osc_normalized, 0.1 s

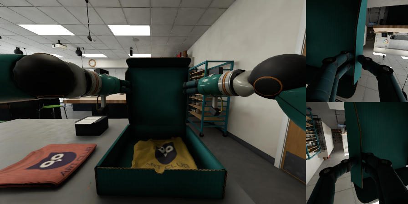R 585 -164 236, 97 24 -9, -25 97 -1, 0, tips 0 -10 144, 12 7 147, -12 6 146. L 601 79 237, 93 -36 -9, 36 93 0, 0, tips 0 9 145, 12 -7 147, -12 -6 147. Base. Head -3 8. Camera 197 -5 241, 99 -5 -14, -5 -100 0

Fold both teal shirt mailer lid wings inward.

[-0.041, 0.003, -0.012, 0.000, 0.000, 0.000, 1.00, 0.000, 0.000, 0.000, 0.000, 0.000, 0.000, 0.000, 0.000, 0.000, -0.040, 0.003, -0.015, 0.000, 0.000, 0.000, 1.00, 0.000, 0.000, 0.000, 0.000, 0.000, 0.000, 0.000, 0.000, 0.000, 0.000, 0.000, 0.000, 0.000, 0.000]
